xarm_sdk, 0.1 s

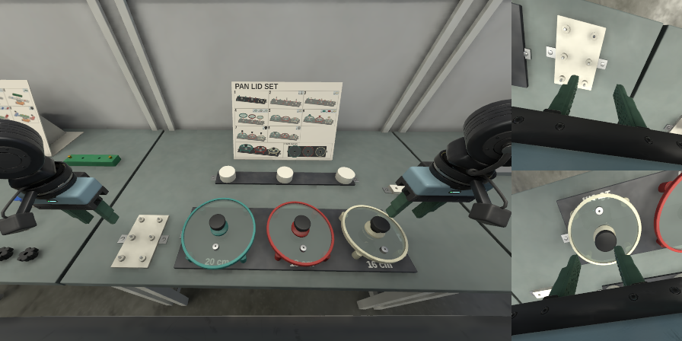R 378 -337 158, 1 0 -100, 2 100 0, 50. L 380 370 127, 0 0 -100, 2 100 0, 52. Base. Head 0 46. Camera 179 0 496, 70 0 -72, 0 -100 0
right.set_servo_cartesian([378.4, -337.2, 157.7, -179.9, 0.8, 178.9])
right.set_gripper_position(386)
left.set_servo_cartesian([380.3, 370.2, 127.4, -179.9, 0.0, 179.1])
left.set_gripper_position(402)
base.move(0.0, 0.0, 0.0)
head.move(-0.1, 45.9)

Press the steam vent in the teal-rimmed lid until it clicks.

right.set_servo_cartesian([380.4, -358.1, 156.7, -179.6, 0.7, 178.8])
left.set_servo_cartesian([380.5, 370.2, 126.7, -180.0, -0.1, 179.1])
base.move(-0.1, 0.0, 0.0)
